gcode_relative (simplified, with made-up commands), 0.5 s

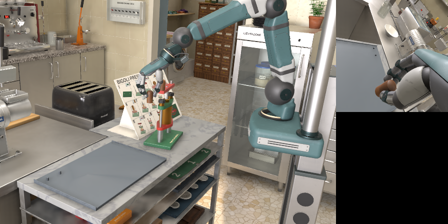R 521 263 304, 0 0 -100, 88 47 0, 16, tips 15 31 124, 24 62 125, 7 63 125. Base. Camera 110 1444 670, 26 -91 -33, -95 -29 6

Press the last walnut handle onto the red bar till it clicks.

G91 G1 X5.2 Y-109.7 Z31.4 A0.1 B0.1 C-11.5 S1.6
